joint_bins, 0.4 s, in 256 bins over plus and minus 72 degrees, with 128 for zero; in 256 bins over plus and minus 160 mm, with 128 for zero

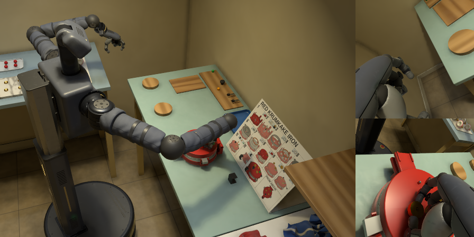R joints 85 68 -91 76 125 -94 -107, 463 -413 80, 0 0 -100, -40 92 0, 12, tips 16 28 106, 18 64 107, 7 45 63, -10 43 56, -22 42 51. L joints 117 94 -106 120 83 -65 18, 451 402 184, 0 0 -100, -98 18 0, 42, tips 15 -7 118, 15 -86 120, 7 -43 74, -10 -40 66, -21 -39 59. Torso joints 685. Base. Camera -355 -1297 1295, 45 60 -66, 82 -58 4

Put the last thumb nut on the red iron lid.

122 152 132 155 125 176 191 0 129 127 128 128 129 130 128 128 128 128 128 128 128 128 128 128 128 128 128 128 128 128 112 128 128 128 128 128 128 128 128 128 128 128 128 128 128 128 128 128 128 128
